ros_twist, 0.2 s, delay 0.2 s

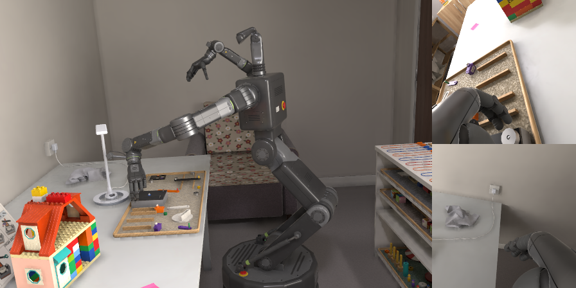R 462 -226 477, -5 41 -91, 99 12 0, 96, tips 15 -12 123, 21 106 124, 4 106 125, -13 107 122, -28 104 102. L 410 574 56, 2 -2 -100, 61 -79 2, 35, tips 15 -22 125, 24 -72 125, 6 -72 125, -10 -41 66, -21 -39 59. Base. Camera -648 1992 696, 41 -88 -24, -91 -40 -7

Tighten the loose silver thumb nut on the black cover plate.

right_twist: {linear: {x: 0.000, y: 0.000, z: 0.000}, angular: {x: 0.00, y: 0.00, z: 0.00}}
right_gripper: {position: 0.096}
right_thumb: {thumb_x: 0.000, thumb_y: 0.000, thumb_z: 0.000}
right_index: {index_x: 0.000, index_y: 0.000, index_z: 0.000}
right_middle: {middle_x: 0.000, middle_y: 0.000, middle_z: 0.000}
right_ring: {ring_x: 0.000, ring_y: 0.000, ring_z: 0.000}
right_little: {little_x: 0.000, little_y: 0.000, little_z: 0.000}
left_twist: {linear: {x: 0.000, y: 0.000, z: 0.000}, angular: {x: 0.00, y: 0.00, z: 0.00}}
left_gripper: {position: 0.027}
left_thumb: {thumb_x: 0.000, thumb_y: -0.030, thumb_z: 0.000}
left_index: {index_x: 0.000, index_y: 0.025, index_z: 0.000}
left_middle: {middle_x: 0.000, middle_y: 0.024, middle_z: 0.000}
left_ring: {ring_x: 0.000, ring_y: 0.000, ring_z: 0.000}
left_little: {little_x: 0.000, little_y: 0.000, little_z: 0.000}
cmd_vel: {linear: {x: 0.000, y: 0.000}, angular: {z: 0.00}}
